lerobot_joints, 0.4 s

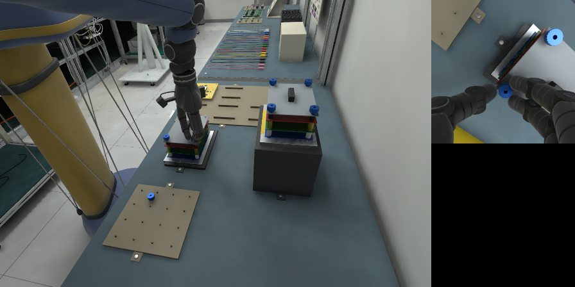R joints 66 70 -92 119 -72 -19 28, 531 -439 108, 0 0 -100, -32 95 0, 15, tips 0 -20 176, 15 18 178, -15 18 178. Torso joints 894. Base. Camera 570 -1029 538, 3 78 -62, 99 -10 -7
{"j1.pos": 65.9, "j2.pos": 70.4, "j3.pos": -91.8, "j4.pos": 119.5, "j5.pos": -72.0, "j6.pos": -19.1, "j7.pos": 27.5, "grip.pos": 10, "thumb_x.pos": 0.0, "thumb_y.pos": -19.9, "thumb_z.pos": 176.3, "index_x.pos": 15.2, "index_y.pos": 17.9, "index_z.pos": 177.6, "middle_x.pos": -15.2, "middle_y.pos": 18.1, "middle_z.pos": 178.4, "t1.pos": 893.8, "forward.pos": 0.0, "left.pos": 0.0, "turn_left.pos": 0.0}

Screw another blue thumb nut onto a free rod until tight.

{"j1.pos": 67.2, "j2.pos": 70.1, "j3.pos": -93.1, "j4.pos": 119.1, "j5.pos": -71.8, "j6.pos": -18.5, "j7.pos": -16.1, "grip.pos": 10, "thumb_x.pos": 0.0, "thumb_y.pos": -20.2, "thumb_z.pos": 176.4, "index_x.pos": 15.2, "index_y.pos": 18.0, "index_z.pos": 177.5, "middle_x.pos": -15.2, "middle_y.pos": 17.5, "middle_z.pos": 178.3, "t1.pos": 894.1, "forward.pos": 0.0, "left.pos": 0.0, "turn_left.pos": 0.0}
